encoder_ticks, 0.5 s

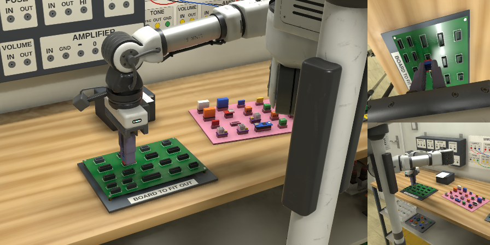R joints 55 90 -98 129 -95 84 -1, 604 56 61, 0 -1 -100, 97 -25 0, 13. Torso joints 613. Base. Camera -144 604 628, 64 -61 -47, -68 -73 2
2677,3076,928,3521,962,3001,2039,13,613,0,0,2048

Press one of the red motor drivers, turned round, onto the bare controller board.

2675,3070,918,3519,952,2995,2034,0,613,0,0,2048
